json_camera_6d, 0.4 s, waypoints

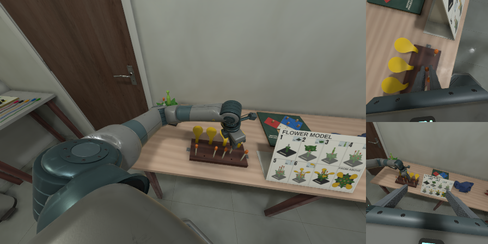R 466 78 -33, 4 -10 99, 100 1 -4, 128. L 264 122 641, 33 61 72, 26 67 -69, 13. Base. Head 39 44. Camera 1514, 0 -72 -70
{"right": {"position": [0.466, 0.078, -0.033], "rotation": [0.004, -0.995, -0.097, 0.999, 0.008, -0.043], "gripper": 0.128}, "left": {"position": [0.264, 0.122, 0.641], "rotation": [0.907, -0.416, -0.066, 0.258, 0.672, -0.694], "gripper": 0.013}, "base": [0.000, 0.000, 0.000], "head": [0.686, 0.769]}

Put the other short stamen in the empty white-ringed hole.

{"right": {"position": [0.465, 0.078, -0.033], "rotation": [0.002, -0.995, -0.096, 0.999, 0.006, -0.045], "gripper": 0.128}, "left": {"position": [0.154, 0.000, 0.691], "rotation": [0.745, -0.645, 0.170, 0.607, 0.549, -0.575], "gripper": 0.000}, "base": [0.000, 0.000, 0.000], "head": [0.685, 0.769]}
